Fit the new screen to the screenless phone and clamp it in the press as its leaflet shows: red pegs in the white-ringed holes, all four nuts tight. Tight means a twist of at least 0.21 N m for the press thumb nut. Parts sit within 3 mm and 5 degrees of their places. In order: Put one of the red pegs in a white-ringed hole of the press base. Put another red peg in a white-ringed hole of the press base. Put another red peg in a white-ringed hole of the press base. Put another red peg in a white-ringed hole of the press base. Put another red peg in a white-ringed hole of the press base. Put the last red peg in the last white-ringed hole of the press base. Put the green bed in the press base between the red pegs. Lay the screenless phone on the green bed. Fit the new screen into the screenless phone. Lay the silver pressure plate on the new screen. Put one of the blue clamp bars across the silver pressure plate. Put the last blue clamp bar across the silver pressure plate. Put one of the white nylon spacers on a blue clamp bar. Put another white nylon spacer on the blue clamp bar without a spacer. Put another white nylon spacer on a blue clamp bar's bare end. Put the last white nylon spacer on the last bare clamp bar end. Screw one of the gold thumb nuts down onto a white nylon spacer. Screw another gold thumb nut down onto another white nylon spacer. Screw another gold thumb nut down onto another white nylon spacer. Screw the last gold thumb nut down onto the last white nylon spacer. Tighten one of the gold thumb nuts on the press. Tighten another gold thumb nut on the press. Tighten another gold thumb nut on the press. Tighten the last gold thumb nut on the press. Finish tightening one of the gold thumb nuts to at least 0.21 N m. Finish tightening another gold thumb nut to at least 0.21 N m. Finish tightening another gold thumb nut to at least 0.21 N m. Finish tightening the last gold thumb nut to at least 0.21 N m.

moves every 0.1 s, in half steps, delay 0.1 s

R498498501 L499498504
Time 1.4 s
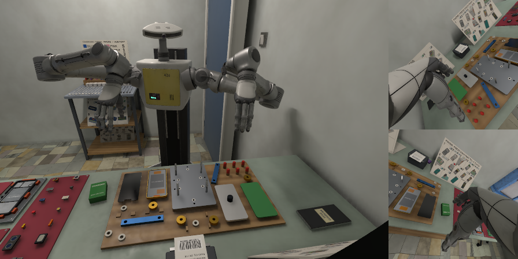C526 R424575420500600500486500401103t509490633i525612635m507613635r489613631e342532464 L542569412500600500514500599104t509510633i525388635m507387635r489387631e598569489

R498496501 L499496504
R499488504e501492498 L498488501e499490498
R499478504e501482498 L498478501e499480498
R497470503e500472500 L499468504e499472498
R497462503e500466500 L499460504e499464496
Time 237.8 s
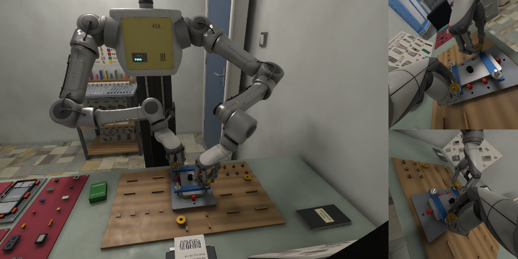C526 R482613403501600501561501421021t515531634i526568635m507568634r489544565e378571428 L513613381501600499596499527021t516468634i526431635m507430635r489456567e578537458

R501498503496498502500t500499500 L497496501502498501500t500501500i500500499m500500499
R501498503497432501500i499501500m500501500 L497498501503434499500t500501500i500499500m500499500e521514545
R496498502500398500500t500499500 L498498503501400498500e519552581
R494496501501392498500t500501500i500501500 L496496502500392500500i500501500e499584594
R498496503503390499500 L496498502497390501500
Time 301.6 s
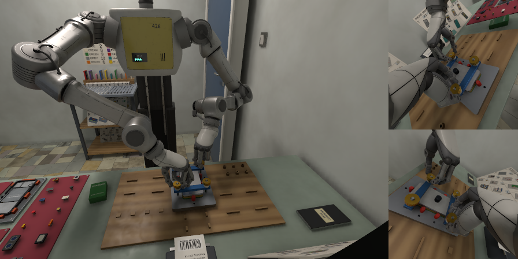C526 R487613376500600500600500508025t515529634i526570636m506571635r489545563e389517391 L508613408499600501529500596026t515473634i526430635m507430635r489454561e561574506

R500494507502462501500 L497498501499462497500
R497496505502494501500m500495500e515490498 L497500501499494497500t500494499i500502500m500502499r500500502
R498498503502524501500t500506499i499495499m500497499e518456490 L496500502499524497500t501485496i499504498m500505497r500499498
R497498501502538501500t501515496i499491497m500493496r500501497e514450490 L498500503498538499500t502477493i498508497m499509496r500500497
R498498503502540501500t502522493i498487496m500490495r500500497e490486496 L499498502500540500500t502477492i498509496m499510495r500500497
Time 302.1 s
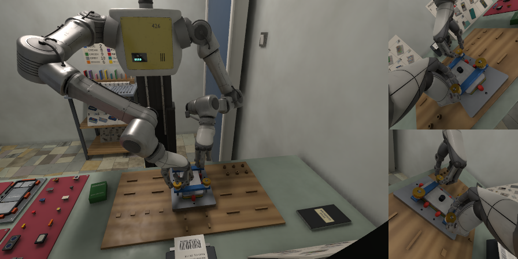C526 R487613376500600499597500524023t515530634i526570636m506569636r489543571e394513390 L508613408500600500514500599022t515470634i526432635m507432635r489457571e554578508

R497498508501540498500t502523493i498487496r500500497 L497498501500542500500t502477493i498511497m499511496r500500497
R498500511501552498500t502523493r500500497 L497498498500554500500t502478493r500500497
R499498509499572497500t502522493r500500497 L496496500500572500500t502478493r500500497
R498498506498586499500t502523493r500500497 L497498501502584501500t502476492i499509497r500499497e584402423
R500498504498598499500t502522492m500490496r500501497 L500498500501596503500t502476492r500499497
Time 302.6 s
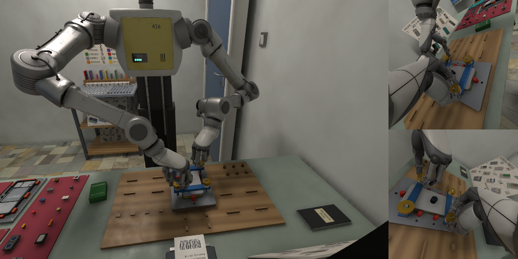C526 R487613376499600501597501478020t515531634i526568635m506567635r489544566e382527394 L507613408501600500558499581020t515470634i525434635m506434635r489456566e572565500

R500498504497604498500t501517495i498491497m500492497r500500498 L500498500501602503500t501482495i499507498m501507497r500500498e556392386
R498498503497588498500t500506498i499497499m500497499r500500501 L500498500501586503500t500494499i499502500m500502499r500501501
R498498503498562499500t500499500i500501500m500501500 L498496499502560501500t500501500i499500500m499500500r500501502
R500498504500532500500 L498496499502532501500t500501500m499500500
Ri500501500m500501500 Lt500501500i500500499m500499500
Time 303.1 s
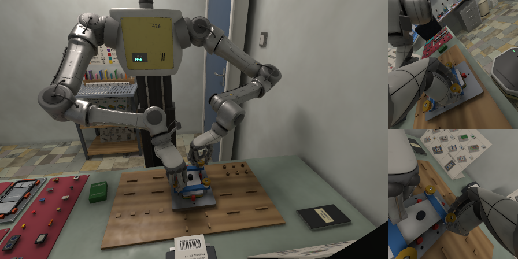C526 R487613376500600500553500415022t515530634i526569636m507568635r489544565e384553409 L508613408501600499598500518022t515470634i525432636m506433635r489457564e584543478

Rt500499500i500501500m500501500 Lt500501500
R498498503i500502500m500501500 Lt500502500i500499500m500498500
Rt500499500
Rm500501499
R497498501500476500500t500501500m500500499 L499500502500476500500t500499500
R499500502500432500500e465444461 L499500502501432498500e493544567
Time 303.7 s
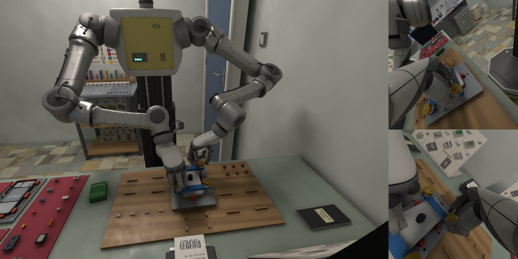C526 R487613377500600500550500413026t515529634i526572636m507571635r489544565e385554410 L508613408500600500599500513027t515473634i525430635m505430635r489457565e584542476

R498500503500398500500r500500501 L498500503500398500500
R496498502501386498500 L495498504498388499500e439616615
R496494500502406497500 L497498505497404498500
R496492495502440497500m500499500e527398453 L499498502497434498500i500499500m500499500r500500501
R497494498501462498500e535418468 L499498502497460498500
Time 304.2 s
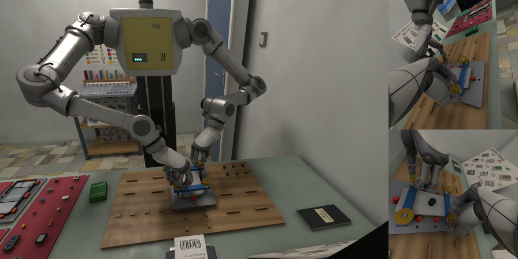C526 R487614377499600499597501475026t515529634i526572636m507572635r489544566e381532396 L508613408500600501560499580026t515472634i525430635m505430635r489457565e574562498

R498496499501470498500 L499500502498470499500
R499498502503470499500 L499500502498472499500
R497498501502472501500e575406479 L496500502498472499500t500499500m501499500r500500502
R497496498499474502500e575418486 L496498502498472499500r500500504
R498494499499474502500i499499500m500501501r500500502 L496498502499472497500t500498500i501500500m501500500r500500505
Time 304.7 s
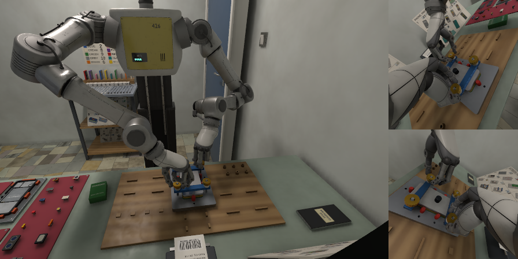C526 R487613377500600500600500505026t515529634i526572636m506571635r489544566e393511389 L508613408499600500533500594027t515472634i525429635m506429635r489457566e563572506

R498496503500468500500t501504500i499495500m500497501r500500505 L497498501501466498500t501495500i501504500m501504500
R497496508502458501500t501505500i500494500m500496500 L497498501501460498500t501494500i500505500m500505500
R494496506502472501500t500501500i500494500m500494500 L494498501498474499500t500499500i500505500m500505500
R498496503502502501500t500502499i500497499m500499499 L496498502498502499500t501496499i499501500m500501500
R499498502500522500500t501511497i499493497m500494497r500500499e510468495 L498498503500522500500t502486496i499504498m500504497r500500498
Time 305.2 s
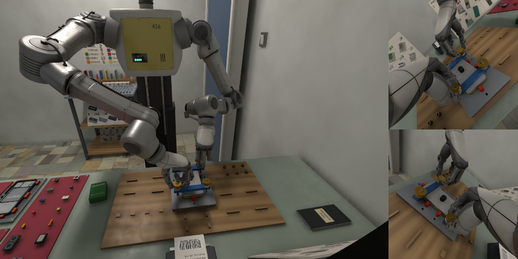C526 R487613376500600500595500532023t515530635i526569637m506569636r489544571e395514390 L508613408500600500505500600024t515471635i526432636m507432636r489457571e551580509

R499498502500528500500t502520494i498490496m500491496r500500497 L498498503501528498500t502477493i499508497m500508496r500500497
R497498498497530501500t503525492i498487496m500489495e530446493 L499498502500530500500t502481495m500508497r500500497
R497498505500528500500t503524492m500490496r500500497e509476496 L497498501500530500500t501483495r500500497
R498496511501528498500t502523493i497487496r500500497 L497498501500530500500t501482495m500508497r500500497
R496498510501530498500t502523493r500500497 L497498501500530500500t501482495r500500497
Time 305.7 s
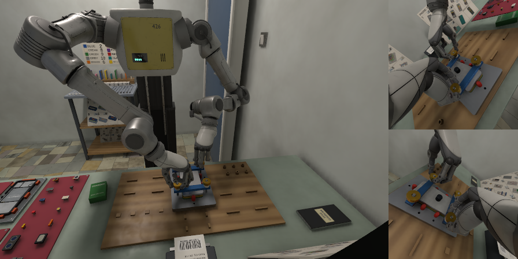C526 R487613376499600500600501510020t515531634i527568636m507567635r489544568e399504389 L508613408500600500528500596021t515469634i526432635m507432635r489457568e561574506

R496498510501550498500t502523493r500500497 L496496500500550500500t501482495r500499497
R499498509498574499500t502524493r500501497 L496498502499574502500t502479494i498508498m499508497r500499497
R498498506498592499500t503524492r500501497 L497498501501590503500t502476492i498509497m499509496r500499497
R498498506499604497500t502524492r500501497 L499498502502602501500t502475492r500499497
R500498504498602496500t501514496i499492498m500494498r500500499 L500498500501600503500t501485496i499505498m500505498r500500499
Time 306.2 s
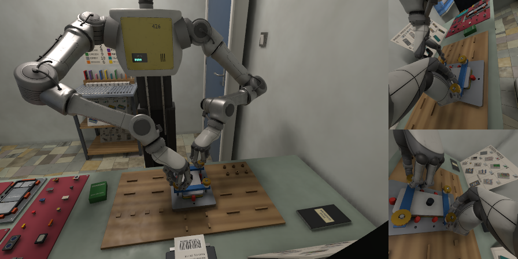C526 R487613376499600500590502457020t515531634i526568636m507567635r489545563e380536398 L508613408501600500574499567020t515470634i526433635m506433635r489456563e578557494

R500498504497580498500t500502500i500499500m500499500r500499501e534572548 L500496500501578503500t500498500i500501500m501501500r500500501
R500496504497534501500t500499500i500501500m500501500r500499502 L500496500501532503500t500501500i500499500m501499500r500501502
R500498504499464502500 L498498499502464501500t500501500m500499500e492528531
R498500506502410501500t500500499i500501500m500501500 L497498501502412501500t500501500m500499500r500500501
R497498505502390501500i500501500e485384434 L495498504500390500500t500501500i499500500m500499500e448612611
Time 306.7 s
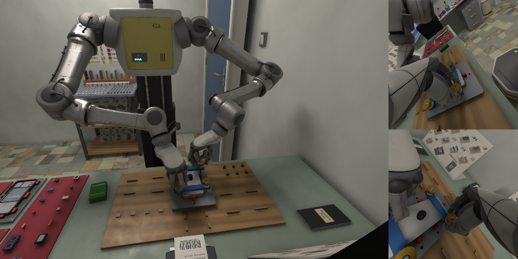C526 R487613376500600500565500424024t515529635i526569636m507569636r489544563e383549406 L508613407500600500595500532024t515471635i526430635m507431635r489456563e585543480

R494496501501400498500t500498500i500503500m500502499 L496498502498400499500t500502500i500499500m500498500
R493494496501436498500 L499498502498432499500
R495494497501464498500t500498500 L499500502498462499500
R497498501503476499500t500501500r500500502 L499500502498474499500t500499500i500499500m500499500r500500502
R497498501503478499500r500500505 L499498502497476498500t500498500i500498500r500501504
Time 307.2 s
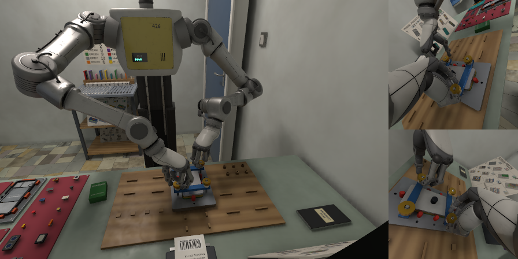C526 R487613377500600499599500486028t515527634i526572636m507572635r489544564e384524393 L508613408499600501551500586028t515474635i526430635m507429635r489456564e572564500

R498498503503478499500m500500501r500500506e545434481 L498498503498478499500m500499500r500501506
R498496503500478500500t500501500e561422482 L498500503499478497500
R497496498499480502500r500500503e570418487 L497498501499478497500r500500503
R497496498500480500500 L497498501500478500500
R500498504500478500500 L496498502500478500500r500500501
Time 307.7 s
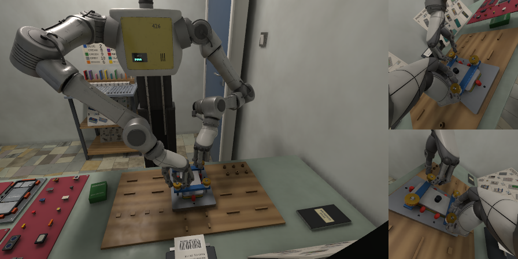C526 R487613376500600500600500506027t515528634i526572636m507572636r489544570e395508389 L508613408500600500531500595028t515472635i526428635m507428635r489457570e564571505

R500496507499476502500t500502500i500496500m500497500 L496498502499476497500t501496499i500502500m500502500r500500501
R495498508501466503500t500501500i500493500m500495500 L497498501499468497500t501493499i500505500m500505500
R493496503502464501500m500494500 L494498501500466500500t501496500
R496498502502488501500i499498500m500494500 L497498501500488500500t500499500i499505500m500505500
R499498502500516500500t501507498i499495498m500497498 L499500502499514497500t501493498i499502499m500502499
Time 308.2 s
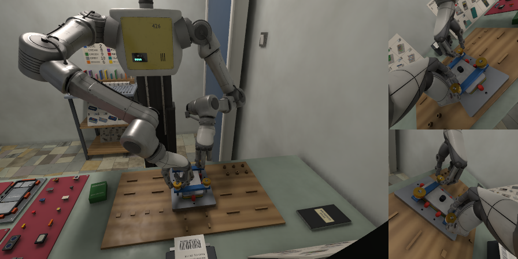C526 R487613376500600500595500532023t515529634i526569636m507569636r489544571e395514390 L508613408499600500506500600024t515471635i526431636m507431636r489457571e554579508

R499500502500528500500t501515496i498491497m500493496r500500497 L499500502499528497500t502484495i499505498m500506497r500500497
R497500498497532501500t502523493i498487496m500490495 L499498502500532500500t503475492i498509496m500509495
R496498500498532499500t502523493i498487496r500500497e523454493 L499498502500532500500t502476492i498510497m500510496r500500497
R495496504501528498500t502522493m499490496r500500497e479508499 L499498502500530500500t502476493r500500497
R496498507501528498500t502522493r500500497e444560507 L497498501502530501500t502478493i499511497r500500497
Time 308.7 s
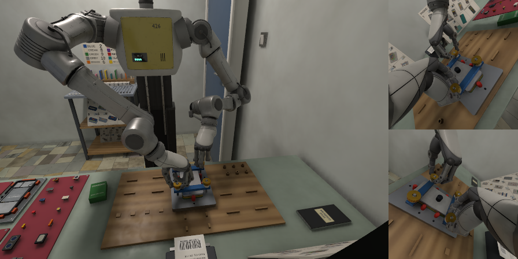C526 R487613376499600499599501511020t515531634i527567636m507567635r489544568e399504389 L508613408501600500526500596021t515469634i526431635m507432635r489456568e562573506

R497500508501546498500t502522493r500500497e418614524 L496498500502548501500t502478493r500500497
R497498508500572500500t502522493r500501497 L496498500500574500500t502477493r500499497
R497498505498592499500t502522493r500501497 L496498502499592502500t502476492r500499497
R498498503497606498500t502522493r500501497 L499498502501604503500t502476492i498508497r500499497
R498498503497604498500t501515496i498492497m500493497r500500499e515614562 L500498500502602504500t501484496i499505499m500506498r500500499e548386381
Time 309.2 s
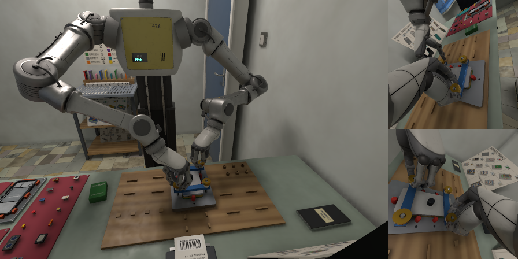C526 R487613376499600501591502460019t515531634i527567636m506567635r489545563e381533397 L508613408502600500573499569021t515470634i526433635m507433635r489456563e579555493

R498498503497582498500t500504499i500498499m500498499r500500501 L500496500502580504500t500496500i500501500m500501500r500500501
R498498503498542499500t500499500i500501500m500501500 Lt500501500i500501500m500499500
R498498503498472499500 L499498502502470501500t500501500i500500499
R500498504499414502500t500499500i499501500m500501500e472424454 L498498503501416498500t500501500m500499500e483568582
R497498505500390500500i500501500m500501500 L495498504500392500500t500501500i499500500m500499500
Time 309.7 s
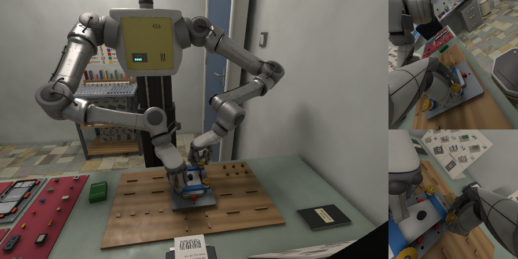C526 R487613376500600500564500423023t515529634i527568636m506569636r489545563e383548405 L508613408500600500595500531024t515471635i527431635m507431635r489455563e585540479

R496496502501396498500t500498500i500502500m500502500e517364433 L496498502497396501500t500501499i500499500m500499499
R496494500501428498500 L499498502498424499500
R497494498501456498500t500499500m500500499 L500498500497454498500i500499500m500499500
R497496501503468499500t500501500i500502500m500501500r500499502 L497500501497468498500
R499496502503470499500t500502500m500501500r500499503 L497500501498470499500t500499500i500499500r500501502
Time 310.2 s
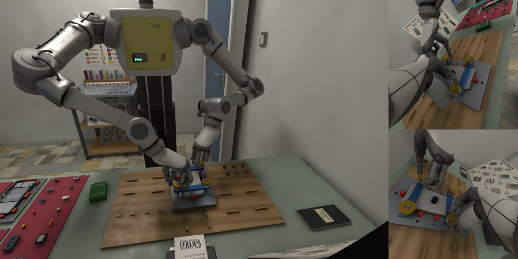C526 R487613377500600499599500488027t515528634i527571636m506571636r489545563e385521392 L508613408499600501549500587027t515472634i527430635m507430634r489455563e573563500

R501498506503470499500r500499505e591396484 L498498503498470499500i500499500m500499500r500501504
R500500504500472500500i499501500 L499498502499470497500
R497496498497474501500e662376518 L498498503501470498500
R496492495497470501500t500501500i499494500m501496500r500500503e644418528 L499500502500468500500t500498500i499502500m500503500r500500505
R496492502502458501500i500493500m501495500r500500503e586474524 L497498501498460499500t500501500i499504500m500504500r500500504e473522504
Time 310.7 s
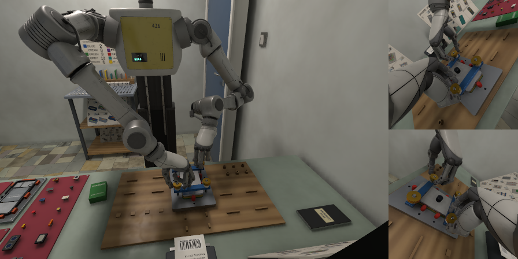C526 R487614376501600499599499514029t515527634i526573636m506572636r489544568e411495390 L508613408500600500523500597027t515472634i526429635m507428635r489456567e563572505

R494498506502480501500i500493499m501495500e506514502 L494496501499482497500e469518504
R493504507502526501500i500495500m500494500e421544478 L493498500499528497500i500499500m500504500
R495504508502560501500i500498499m500494500e355590474 L494500501501560498500t500496500i500501500m500501500
R497500508502578501500t501505499i499497499m500498499e327648496 L497498501500580500500t501486498i499505499m500505498r500500498
R497498501500596500500t501514497i499494497m499493496r500500498e348688531 L498498503502598501500t502478494i498510497m500508496r500500497
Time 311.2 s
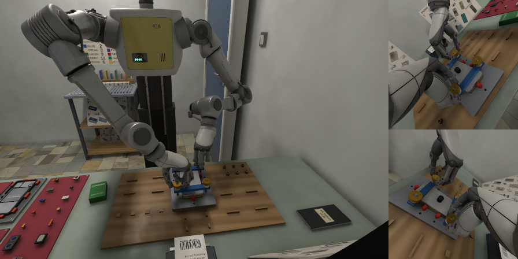C526 R487614377499600500600501510023t515527635i526565636m507567637r489544571e404500389 L508613408501600500528500596025t515473634i526430635m507432635r489456571e564571504

R492496495498610499500t502523494i498490497m499490495r500500497 L501498503501610503500t502478493i499509497m500509496r500500497
R493496493496616500500t502523493i498490497m499486494r500500497e461652561 L502496501501612503500t502477493i499509497m499511496r500500497e575360379
R492496495496604500500t501511497i499495498m500491496r500500499e508604550 L503494499501600503500t501487497i499505499m500506498r500500499
R492496495496578500500t500499500i500499499m500498499r500500502e523566534 L501494498501574503500t500499500i499500500m500501500r500500501
R490496496497530501500t499497500i500500499m500499499e510524514 L501496498502526501500t500501500i499500500m500499500r500500502
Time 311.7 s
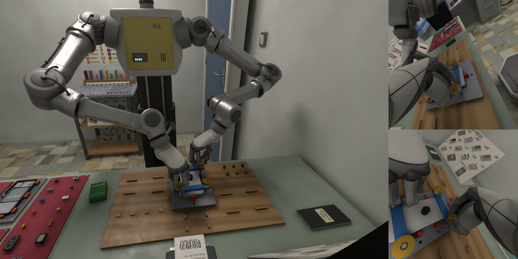C526 R488613377500600501568501426019t515531634i526563635m507570637r489544568e384540400 L508614408501600499594499534021t515469634i526433635m506432635r489456567e586540479

R491496499497460501500t499497500i499500500m500500499e485468483 L500496500502458501500t500502500i500500499
R493498500497408501500i499500500e476420459 L497498501502408501500m500499500e483580594
R493498503500388500500t500498500i499500500m500501500 L495498504500390500500t500501500
R496498502503396499500m500502500 L498498503498396499500
R496496500503416499500t500499500i500498498e580354456 L500498500496412500500
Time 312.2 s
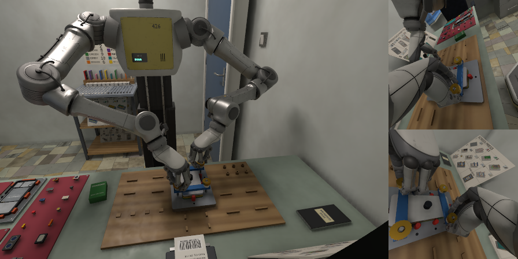C526 R487614377499600499591501458026t515528634i526568636m507571636r489544571e383529395 L507613408500600502574499567026t515473634i525432634m507430635r489456569e582551490

R497496501502430497500t500501500 L500498500497428498500i500500501
R496494495501438498500i500499500m500497499r500500501 L499498502498436499500i500498501m500501500r500500502
R496492491500446500500t501505500i500504501m500494499e661390519 L498500503498442499500i500501501m500504500
R496488491499452502500t501505500e614448525 L498500503499448497500i500504500m500505500
R494496501501466503500t500501500m500495500 L496498502499466497500i500505500m500502500
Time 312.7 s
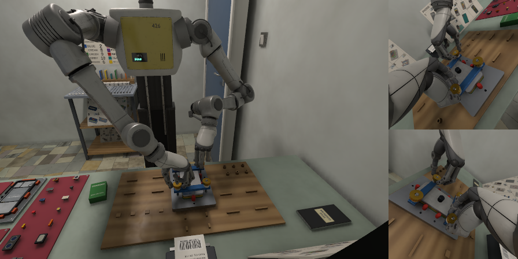C526 R487614377501600499598499522025t515527634i526568635m507570635r489544571e412495390 L508613408498600500516500599026t515473634i526431635m507431635r489456571e562572505

R494498501t500504499i500498500m500499499 Lt501493499i499503499m500503498
Rt501512497i499493499m499494497r500500498 L496500502499498497500t501484496i499506497m500507496r500500497
R498498503500500500500t502520494i499489497m499491495r500500497 L498500503t502476493i498509496m499511495
Rt502520494m499490496r500500497 L498498503t502477493r500500497
R496498502500502500500t501515496i499493498m500493498r500500497 L498498503501502498500t502478494i498510497r500500497
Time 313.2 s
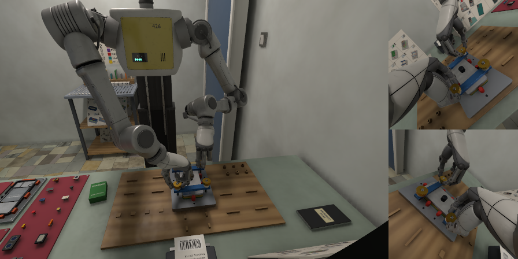C526 R487613376500600500593500536021t515531634i526569635m506568635r489544570e420493392 L508613408500600500501500600022t515471634i526433635m507433635r489456569e556577506

R498500503500528500500t501517495i498492497m500492497r500500497e448520486 L498498503501530498500t502479494r500500497
R500500507501562498500t501515496i498493498r500500497 L498498503500564500500t501479494r500500497
R499500509501582498500t501519494i498492497r500500497e324628485 L496498502500584500500t501480494i499512497r500499497
R497498508500592500500t502523493i499492498m500492497r500501497e334674518 L496498502502592501500t501480494r500499497
R496496502498598499500t502524493r500501497e387678544 L498498503501598503500t501479494i499510497r500499497
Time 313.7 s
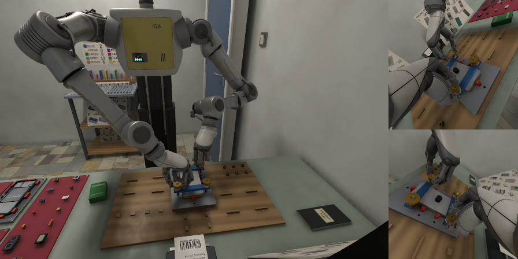C526 R487614377499600501600501500020t515530634i525566634m506567635r489544565e397505389 L508613408501600500539499592021t515469634i525433635m506433635r489456564e570566501

R496496502497606498500t502523493r500501497 L500500504501604503500t501478493e576370392
R498496503497610498500t501518495i499493498m500492497 L502498504501606503500t501482495i498507498m500508497r500499499e547374378
R498498503498590499500t500506499i499497499m500496499r500500501 L503498502502588504500t500493498i499503499m500503499
R498498503498558499500t500499500i499499500m500499500 L502498501503556502500t500501500i500501500m500501500r500500501
R498498503497492501500t500499500i499500500m500500499e500492496 L500498500502492501500t500502500i500501500m500500499
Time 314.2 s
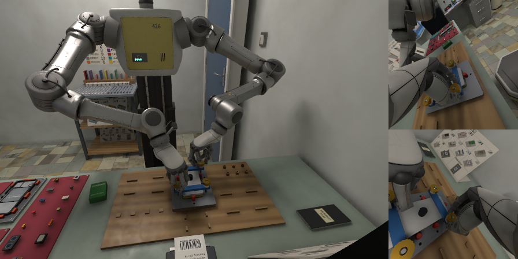C526 R487613376500600501562501421021t515531634i526568635m507569635r489545562e384541401 L508614408501600499596500528021t515469634i526433636m506433635r489454561e587536476

R498498503497428501500t500499499i500500499m500500499 L498500503502428501500i500501499m500500499r500501501e494558569
R498498503500394500500t500499499i500501499m500500499 L497500505500396500500t500501500i499500499m500499500
R497498505503388499500t500499500e523368446 L498498503498388499500t500502500m500499500e440634616
R498496503503402499500 L500498500498400499500i500499500
R497494501501420498500 L502498501498416499500t500501500
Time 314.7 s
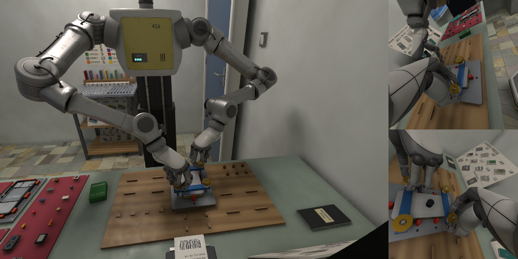C526 R487614377499600500594501467025t515529633i526570635m507571635r489545563e384525393 L507614408500600501567499574025t515472634i526431635m506430635r489455562e582552492

R497496498501430498500i500502501m500499500r500499503 L499498502497428498500i500499500m501500500r500501503
R495494492501438498500t501504500i500499501m500501500r500499508e669374513 L498498503497436498500t501496500m501499500r500501509
R495488490500448500500t500501500i500497501e627432524 L498498503499444497500i499500500
R496494500502486501500i500495500e529492507 L497498501499486497500t501496500i499500500
R497500505502542501500i500494500 L496500500499544497500t501497500
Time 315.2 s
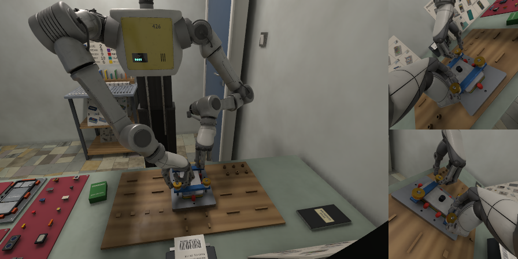C526 R487613377501600499596499528026t515528634i526569636m507571635r489544570e415494391 L508613408499600501509499600025t515470634i526429635m507429635r489457570e562573504

R497502508502582501500i500496500e339620488 L496500500499584497500t500496499i500503499m500502499
R498496503500598500500t501509498i499497499m500497499e336674519 L497496501500600500500t501488497i499507498m500506498r500500497
R495494492497608501500t502518496i499494498m500493498r500500497 L499496502501606503500t502479493i499510497m500510496
R494496494497612501500t502525493i498491496m499489496 L503496499501610503500t502478493r500500497e572358380
R496496495496608500500t501515496i499493497m499492497r500500498 L506494499501606503500t501485496i499504499m500506498
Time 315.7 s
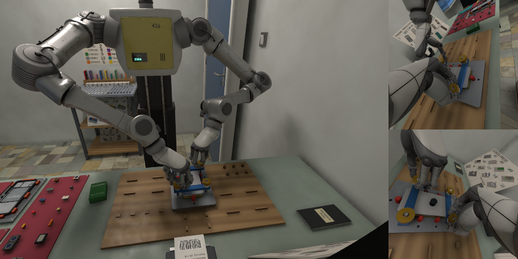C526 R487614378499600502593502462020t515531634i526565635m507571635r489544570e385524393 L507614409502600500571498571021t515469634i525433634m507430634r489456569e582550490

R496496495494586498500t500502499i499498499m500497499r500500502 L502494497501582503500t500496500i500501500m500502500r500500501
R493496496496548500500t499497500i499500500m501500500 L500494496501546503500t500502500i500499500m499500500
R494498498497480501500t499497500i499500500m500501500e493480488 L499496497502480501500m500501500
R494498501499422502500t500498500i499500500m500502500 L497498498503424499500r500500501e494566577
R496498502500392500500t500499500 L493498503502396501500
